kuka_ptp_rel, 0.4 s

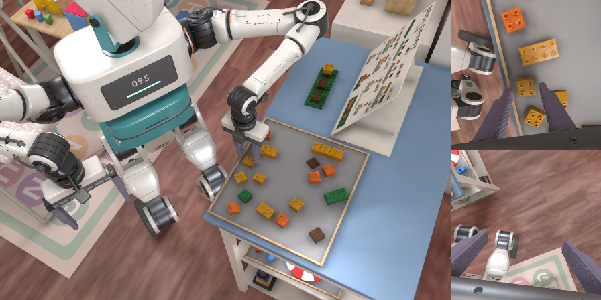R joints -25 135 41 116 129 -79 48, 370 -241 990, 0 0 -100, 0 -100 0, 128. L joints 102 53 -107 130 -89 80 14, 338 196 816, 0 0 -100, 89 46 0, 46. Torso joints 267. Camera 932 -99 1829, -53 20 -82, 50 86 -11

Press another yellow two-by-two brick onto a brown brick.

R: PTP_REL {A1 -0.05, A2 0.01, A3 -0.01, A4 -0.06, A5 -0.01, A6 0.00, A7 -0.04}
L: PTP_REL {A1 -1.46, A2 -0.33, A3 -0.76, A4 -0.21, A5 -1.86, A6 -0.98, A7 0.38}
